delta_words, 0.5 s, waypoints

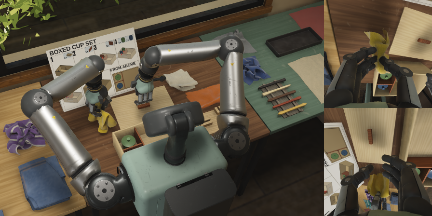R -22 1378 1158, -15 98 12, 41 18 -90, 20, tips 0 -20 145, 23 18 147, 0 18 147, -23 18 146. L -189 1398 1097, 7 100 4, 87 -8 49, 0, tips 0 12 143, 23 -12 146, 0 -6 147, -23 -13 146. Base. Camera 1554, 4 78 62, 100 -5 0

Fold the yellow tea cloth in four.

R right 0 close 1t500500500i500500500m500501500r500500500 L right 0t500495498i500507497m500506497r500507497 B500500500
